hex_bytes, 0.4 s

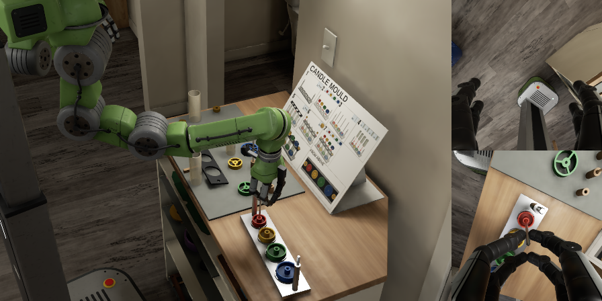R 114 1072 1176, 0 100 4, 66 -3 75, 1, tips 19 -7 147, 18 10 147, -18 7 146, -18 -6 146. L -459 951 1900, 0 100 0, 95 0 -32, 126, tips 18 74 147, 18 -74 147, -18 -74 147, -18 74 147. Base. Camera 1200, 0 61 79, 100 0 0

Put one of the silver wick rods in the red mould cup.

800800800800800800F0C8007B981180085781C80083980F8007B7812800800800800800800000800800800800800800800800800800800800800800800
